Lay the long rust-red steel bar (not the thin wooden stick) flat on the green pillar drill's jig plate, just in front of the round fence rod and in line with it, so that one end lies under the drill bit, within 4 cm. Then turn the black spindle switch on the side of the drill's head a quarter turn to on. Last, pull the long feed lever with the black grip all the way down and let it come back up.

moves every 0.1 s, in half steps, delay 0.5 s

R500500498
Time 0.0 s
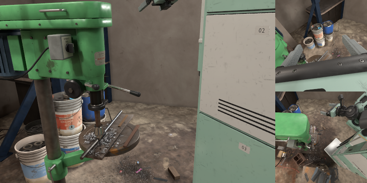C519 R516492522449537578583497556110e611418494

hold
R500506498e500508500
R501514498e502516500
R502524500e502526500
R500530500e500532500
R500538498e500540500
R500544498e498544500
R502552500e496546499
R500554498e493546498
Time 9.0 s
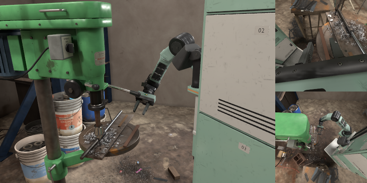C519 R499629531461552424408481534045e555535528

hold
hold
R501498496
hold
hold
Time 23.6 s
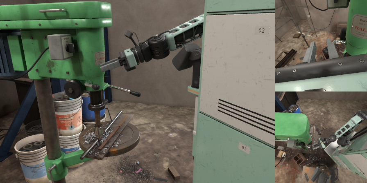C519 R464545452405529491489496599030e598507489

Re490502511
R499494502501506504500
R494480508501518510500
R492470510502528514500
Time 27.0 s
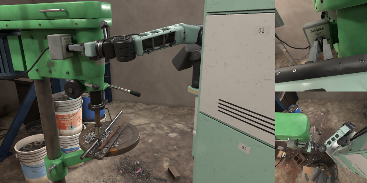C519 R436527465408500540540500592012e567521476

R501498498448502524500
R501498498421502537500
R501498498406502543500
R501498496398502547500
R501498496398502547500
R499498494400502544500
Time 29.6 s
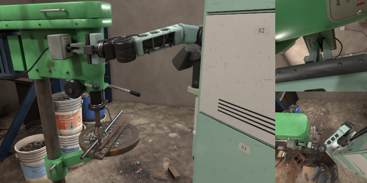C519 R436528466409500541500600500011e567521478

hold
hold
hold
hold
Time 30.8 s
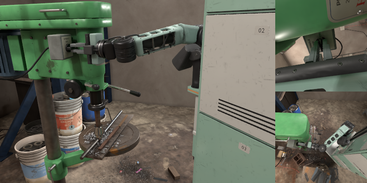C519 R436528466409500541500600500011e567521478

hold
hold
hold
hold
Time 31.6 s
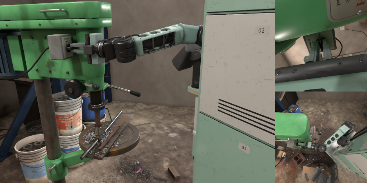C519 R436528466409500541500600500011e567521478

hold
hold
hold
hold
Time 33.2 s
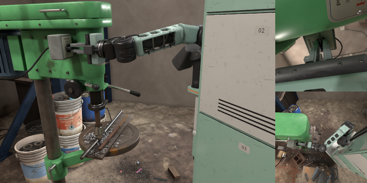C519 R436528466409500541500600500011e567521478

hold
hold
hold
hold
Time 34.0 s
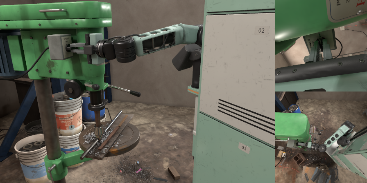C519 R436528466409500541500600500011e567521478

hold
hold
hold
hold
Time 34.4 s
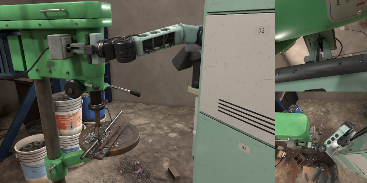C519 R436528466409500541500600500011e567521478

hold
hold
hold
hold
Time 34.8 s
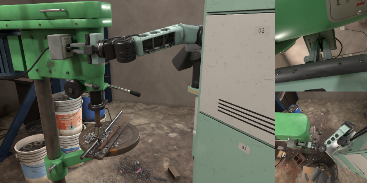C519 R436528466409500541500600500011e567521478

hold
hold
hold
hold
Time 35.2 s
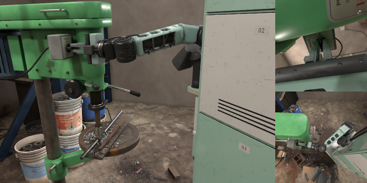C519 R436528466409500541500600500011e567521478

hold
hold
hold
hold
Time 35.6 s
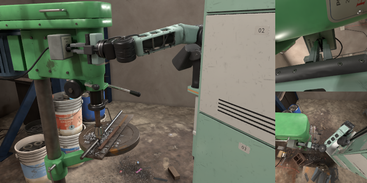C519 R436528466409500541500600500011e567521478

hold
hold
hold
hold
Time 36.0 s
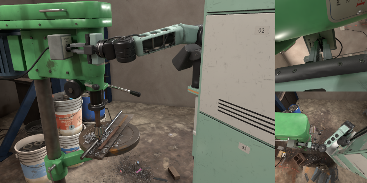C519 R436528466409500541500600500011e567521478

hold
hold
hold
hold
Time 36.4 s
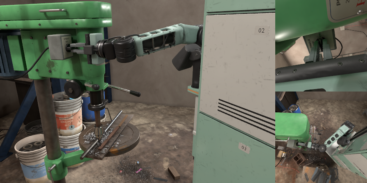C519 R436528466409500541500600500011e567521478

hold
hold
hold
hold
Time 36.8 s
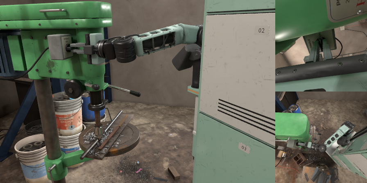C519 R436528466409500541500600500011e567521478

hold
hold
hold
hold
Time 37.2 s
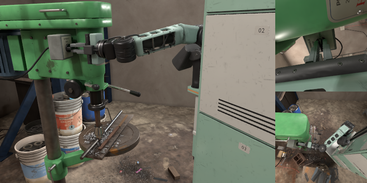C519 R436528466409500541500600500011e567521478

hold
hold
hold
hold
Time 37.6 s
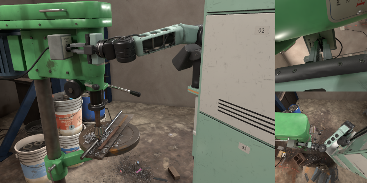C519 R436528466409500541500600500011e567521478

hold
hold
hold
hold
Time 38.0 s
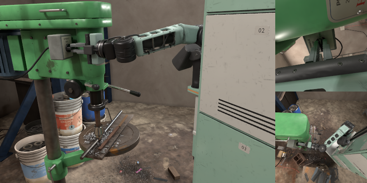C519 R436528466409500541500600500011e567521478

hold
hold
hold
hold
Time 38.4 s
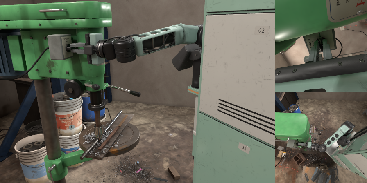C519 R436528466409500541500600500011e567521478

hold
hold
hold
hold
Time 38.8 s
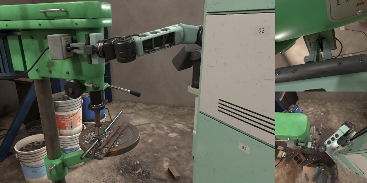C519 R436528466409500541500600500011e567521478

hold
hold
hold
hold
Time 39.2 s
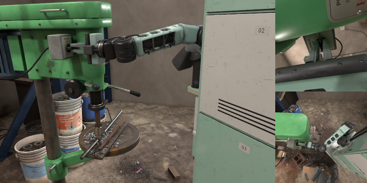C519 R436528466409500541500600500011e567521478

hold
hold
hold
hold
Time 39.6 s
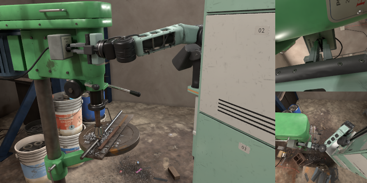C519 R436528466409500541500600500011e567521478

hold
hold
hold
hold
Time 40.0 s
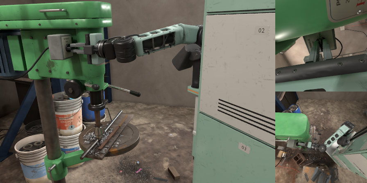C519 R436528466409500541500600500011e567521478

R501498498500500500500
hold
hold
hold
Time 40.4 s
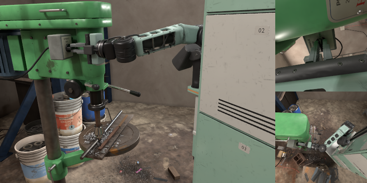C519 R436528466409500541500600500011e567521478

R502498500
hold
hold
hold
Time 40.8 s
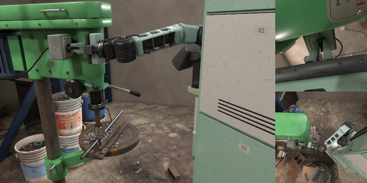C519 R436528466409500541500600500011e567521478

R502498500500500500519
hold
hold
hold
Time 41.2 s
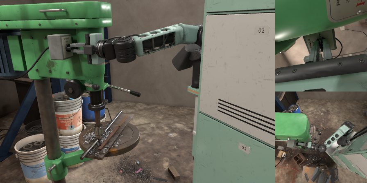C519 R436528466409500541500600500011e567521478

hold
hold
hold
hold
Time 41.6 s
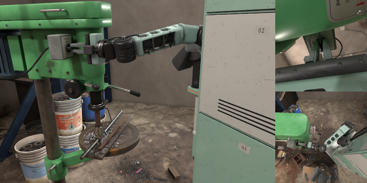C519 R436528466409500541500600500011e567521478

hold
hold
hold
hold
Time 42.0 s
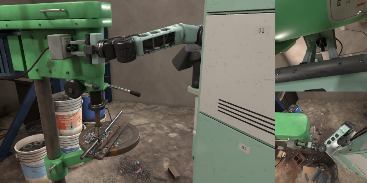C519 R436528466409500541500600500030e567521478

hold
hold
R506496492498500500500
R513494486497498503500
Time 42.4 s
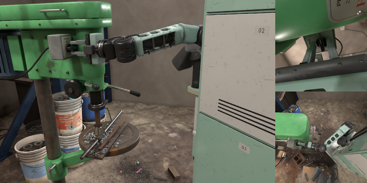C519 R436528466409500541500600500030e567521478

R528494480
R542496479
R551500474501498498500
R554500476504498493500
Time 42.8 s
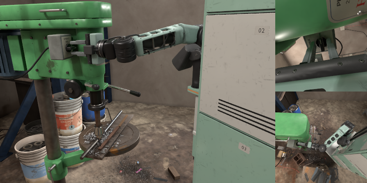C519 R436528466409500541500600500030e567521478

R543506481509494487500
R531508484514490482500
R520512489516486475500
R515514492517484471500
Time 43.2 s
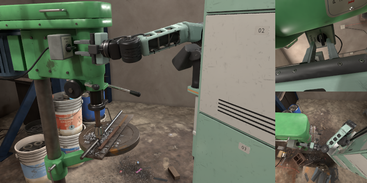C519 R442527462408500540499600498030e570519478

R513520493519482468500
R517522494519480468503
R520524491516480467500
R523526492516480465500
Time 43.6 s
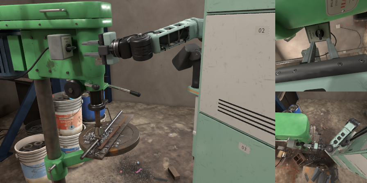C519 R450529459407506535508599506030e578515479

R525528492516480465500
R527530493514480465500
R531530492512480468500
R533532493512480466500
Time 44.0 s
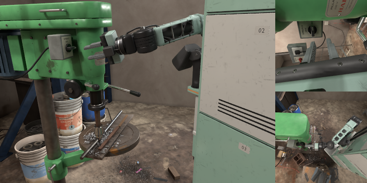C519 R453533457406522525528594520030e582512483

R537536499514478465500
R538540505514478465503
R540546512512476468500
R542548518513476470504
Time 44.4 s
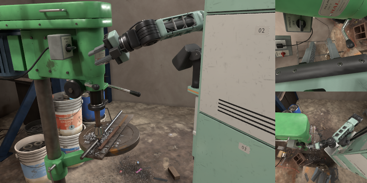C519 R458539456411542516545583534033e585511486

R548552527515474471500
R558552533518474473503
R569552542521474476500
R577550550522472480500
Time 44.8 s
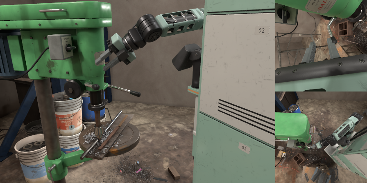C519 R465546456421560508556568548033e587510490

R583546559525472483500
R587544566526474489504
R584540571530476494500
R581542580532476498500
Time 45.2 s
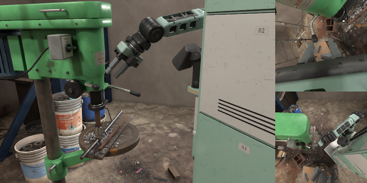C519 R473555461431572503558553562039e592508493

R569544585534478497500
R561548592534480497500
R545546588532482498500
R533544578529484499500
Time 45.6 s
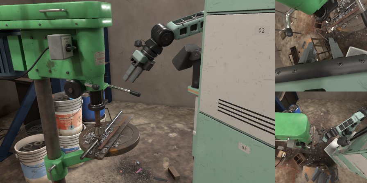C519 R491566474439579504548533581043e606505494

R519534559520488499500
R512522538514494498500
R504510517
hold
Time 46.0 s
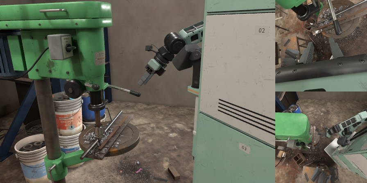C519 R504574489439579511537516592043e621505491

hold
hold
hold
hold
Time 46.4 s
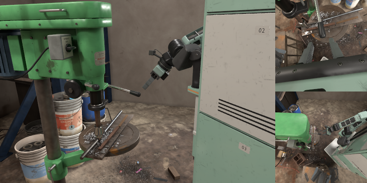C519 R509581502438577518529500596043e624505490

hold
hold
hold
hold
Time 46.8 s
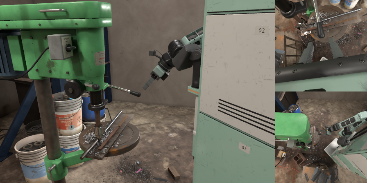C519 R509581502439577519529500596043e624505490

hold
hold
hold
R496506501
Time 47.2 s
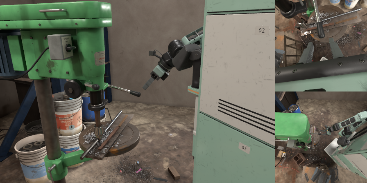C519 R509581502439577519529500596043e624505490

R488514503
R477530506
R465540509
R457552511
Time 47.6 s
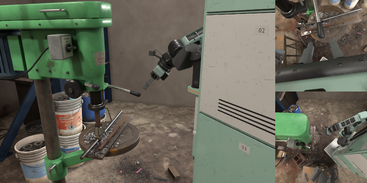C519 R509581502439577519529500596043e624505490

R454556512
R457554511
R463546509
R469538508
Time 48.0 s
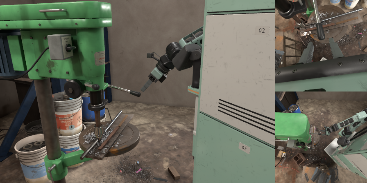C519 R506584503439577519529500596043e620505491

R471534509
R477528506
R480524503
R486516503
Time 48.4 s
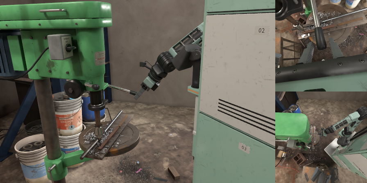C519 R497596506439577518529500596043e606505497

R490510502
R496504501
hold
hold
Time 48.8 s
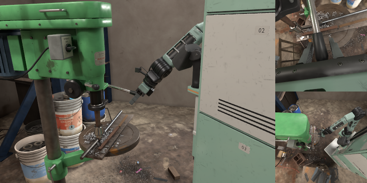C519 R491603507439577518529500596043e597507500

R500498500500500500460
R500498500500498500460
R500498498500498500460
R501500498500500500466
